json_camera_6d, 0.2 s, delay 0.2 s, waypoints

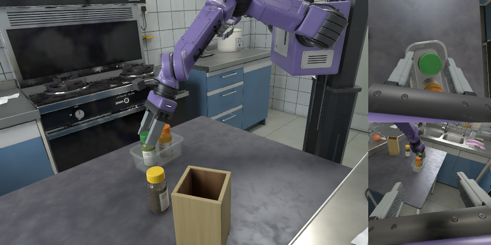R 126 -388 1038, -50 60 -62, -86 -41 31, 94. L -104 38 685, -39 91 16, -46 -34 82, 56. Camera 1138, -7 -91 -40
{"right": {"position": [0.126, -0.388, 1.038], "rotation": [0.068, -0.688, -0.723, -0.861, -0.406, 0.305], "gripper": 0.094}, "left": {"position": [-0.104, 0.038, 0.685], "rotation": [-0.800, -0.248, -0.546, -0.457, -0.339, 0.823], "gripper": 0.056}}

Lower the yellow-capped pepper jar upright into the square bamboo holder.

{"right": {"position": [0.126, -0.389, 1.037], "rotation": [0.068, -0.687, -0.723, -0.861, -0.406, 0.305], "gripper": 0.094}, "left": {"position": [-0.097, 0.003, 0.634], "rotation": [-0.799, -0.247, -0.548, -0.464, -0.325, 0.824], "gripper": 0.056}}
